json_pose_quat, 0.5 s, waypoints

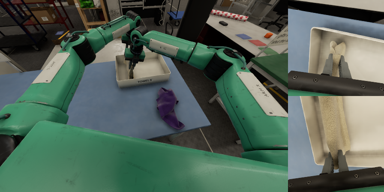R 623 186 131, 4 32 -95, 39 -88 -28, 11. L 789 254 131, -7 26 -96, 37 -89 -26, 15. Base. Head 10 55. Camera 128 14 543, 56 10 -82, 17 -98 0
{"right": {"position": [0.623, 0.186, 0.131], "rotation": [0.155, -0.967, -0.194, -0.051], "gripper": 0.011}, "left": {"position": [0.789, 0.254, 0.131], "rotation": [0.134, -0.973, -0.189, 0.008], "gripper": 0.015}, "base": [0.000, 0.000, 0.000], "head": [0.176, 0.958]}

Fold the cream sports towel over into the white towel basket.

{"right": {"position": [0.605, 0.231, 0.184], "rotation": [0.177, -0.963, -0.197, -0.047], "gripper": 0.006}, "left": {"position": [0.770, 0.299, 0.184], "rotation": [0.160, -0.969, -0.190, 0.013], "gripper": 0.008}}
